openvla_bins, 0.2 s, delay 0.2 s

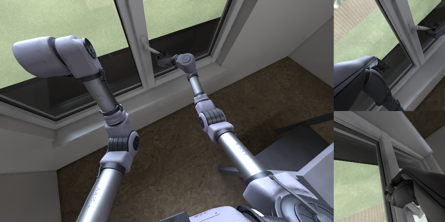R -51 -362 671, -50 -85 16, -67 49 55, 0, tips 13 44 122, 21 48 123, 5 46 61, -12 43 55, -28 40 51. L -282 -130 469, 0 42 91, 27 87 -41, 96, tips 15 12 123, 26 -105 124, 5 -106 125, -16 -106 122, -40 -102 103. Base. Camera 1411, 0 -42 -91

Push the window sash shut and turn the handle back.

120 134 132 114 105 139 0 128 128 128 128 128 128 128 128 128 128 128 128 128 128 128 128 128 128 128 128 128 255 128 128 128 128 128 128 128 128 128 128 128 128 128 128 128 128 128 128
